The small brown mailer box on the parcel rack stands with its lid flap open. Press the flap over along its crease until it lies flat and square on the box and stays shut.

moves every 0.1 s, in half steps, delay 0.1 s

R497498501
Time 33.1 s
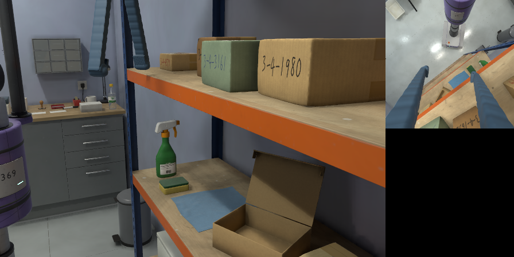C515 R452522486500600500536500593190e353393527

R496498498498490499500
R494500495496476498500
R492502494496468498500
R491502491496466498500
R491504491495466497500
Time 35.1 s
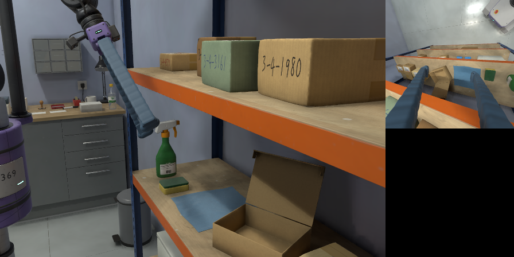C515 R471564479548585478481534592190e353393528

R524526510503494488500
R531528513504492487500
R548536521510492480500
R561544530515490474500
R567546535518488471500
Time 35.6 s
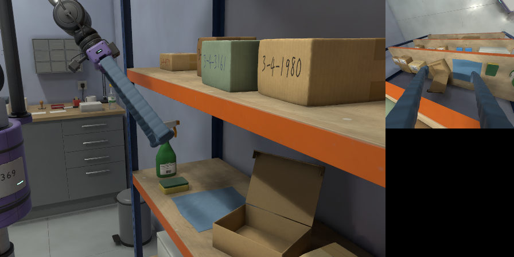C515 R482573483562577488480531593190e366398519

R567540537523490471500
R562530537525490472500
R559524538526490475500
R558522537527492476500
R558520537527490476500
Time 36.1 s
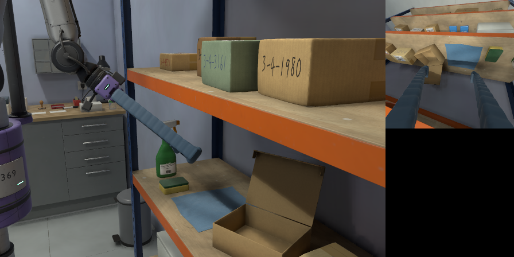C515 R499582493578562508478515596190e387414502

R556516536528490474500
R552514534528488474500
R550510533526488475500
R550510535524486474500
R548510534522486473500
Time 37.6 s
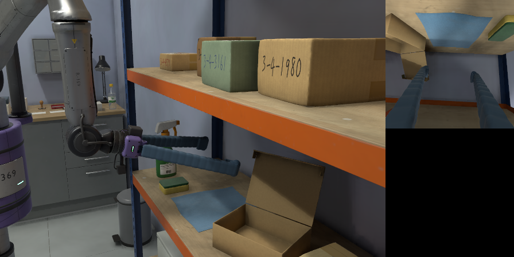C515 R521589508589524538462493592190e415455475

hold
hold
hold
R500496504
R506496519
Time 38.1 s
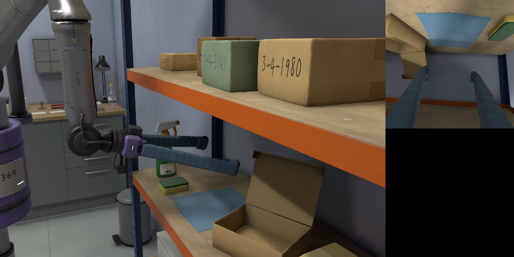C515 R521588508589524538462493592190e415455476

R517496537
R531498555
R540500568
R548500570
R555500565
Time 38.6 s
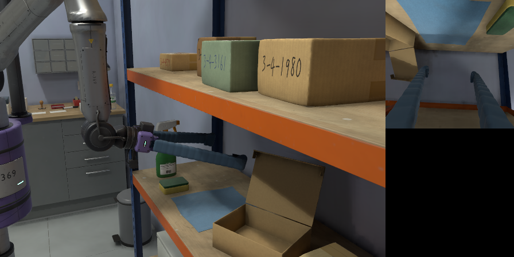C515 R531589523589524539462493592190e423456489

R565500549500502500500
R571500532500506500500
R573500511498510499500
R569500491498514499500
R558498473500514500500
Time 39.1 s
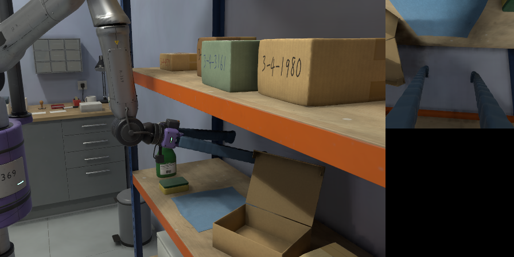C515 R550590530591524534467493594190e431459502

R543496463500514500500
R524492456498512499500
R506490456498508499500
R489486459
R477484464
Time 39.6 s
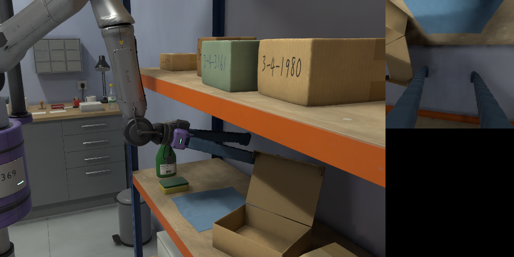C515 R556589519593524527474493596190e430459501

R470482470500502500500
R467484471
R467486471
R468488469
R468490469
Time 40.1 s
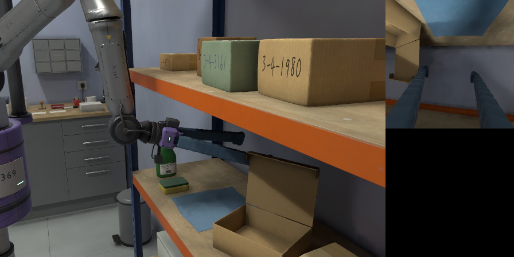C515 R548586510593524526475493597190e425455494

R468492469
R469494467504500502500
R469496467507502503500
R472498462511504505500
R475498455515506505500
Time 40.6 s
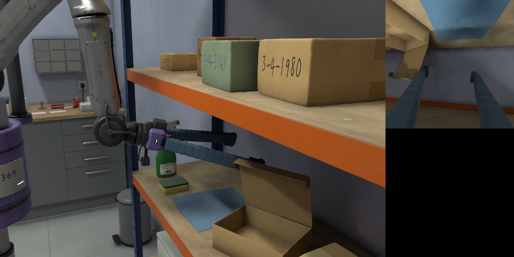C515 R540585501593525526477488597190e420453486

R484496446517508506500
R490496442516510508500
R497498443516510508500
R498502439515510505500
R498508439515510505500
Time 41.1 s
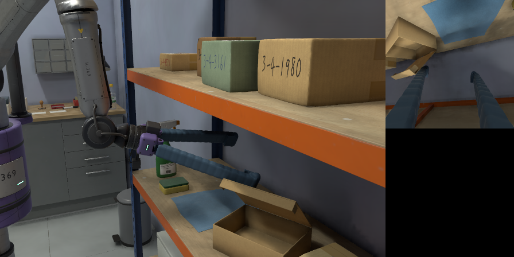C515 R538586485594527522486471595190e415453478

R500512440513510506500
R498514444513510506500
R498518444513510504500
R499526446512510503500
R498530454507508503500
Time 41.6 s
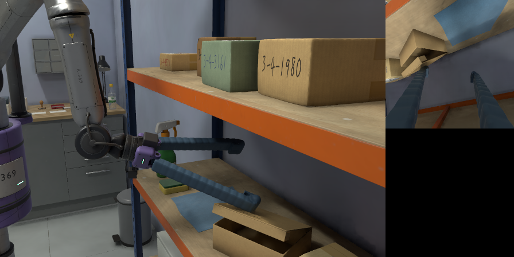C515 R538592469594528518495459591190e413458469

R496524467504506502500
R496516480502504501500
R496508494
R498500499
hold
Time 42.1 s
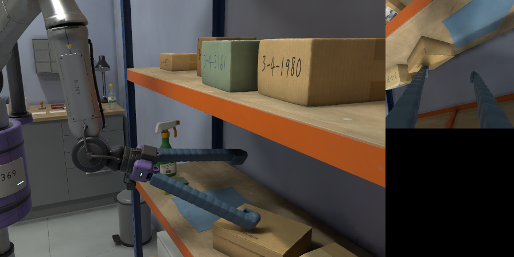C515 R537597464594529516498457590190e413462466

hold
hold
R499500502
R497506501
R497508501
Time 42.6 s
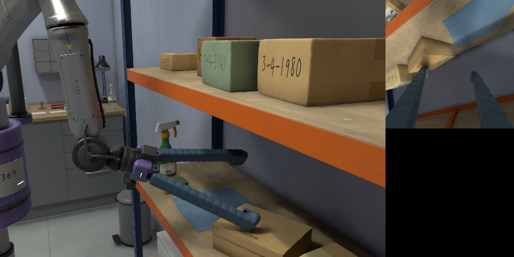C515 R537598464594529516498457590190e413462466

R497508501
R497506501
R497496501
hold
hold
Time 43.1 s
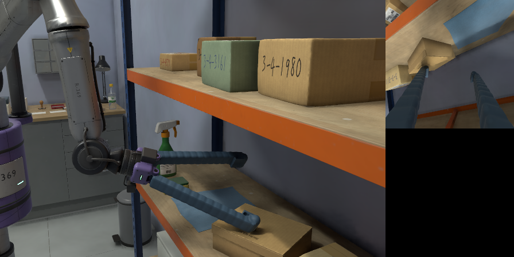C515 R537598464594529516498457590190e414463466

hold
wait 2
R499494502
R495482502501500498500
R487464500501500494500
R469448496502500492500
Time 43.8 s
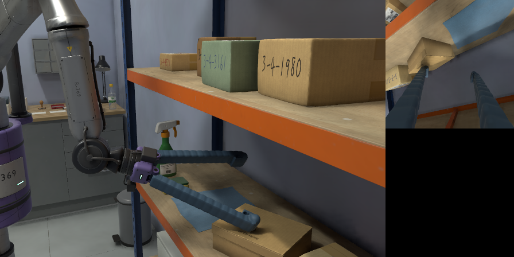C515 R537596464595528516498457590190e413461466

R453442491503500490500
R438446490503500488500
R429452490502498487500
R422462487501498489500
R418468487503498490500
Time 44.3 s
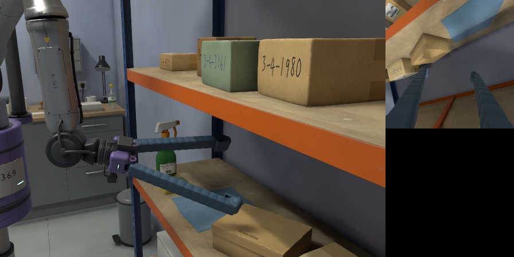C515 R520582461597519515495456590190e402455459

R417472488503496490500
R419478487
R427484487503498495500
R438488490
R459494493
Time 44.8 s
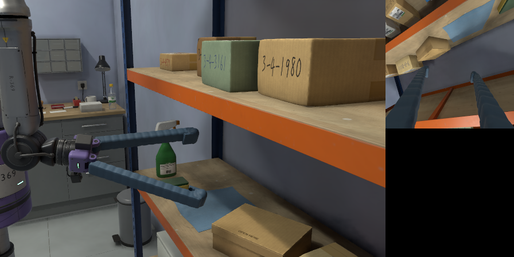C515 R501578458598515515493455589190e390454449

R478496496
R488496501
hold
hold
hold
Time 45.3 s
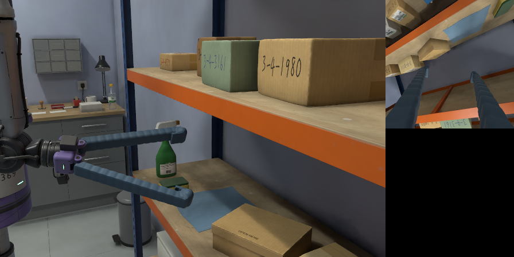C515 R496577457598514516491455589190e388454447

hold
hold
hold
hold
hold
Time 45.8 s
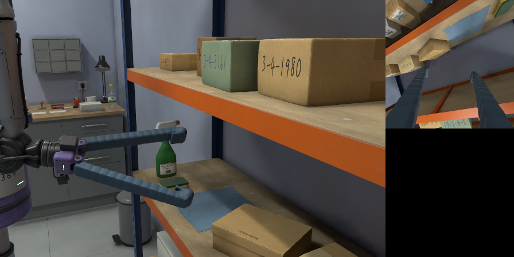C515 R496577457598514517491455589190e388454447

hold
hold
hold
hold
hold
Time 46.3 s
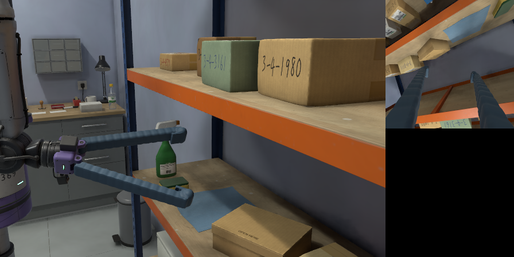C515 R496577457598514517491455589190e388454447

done
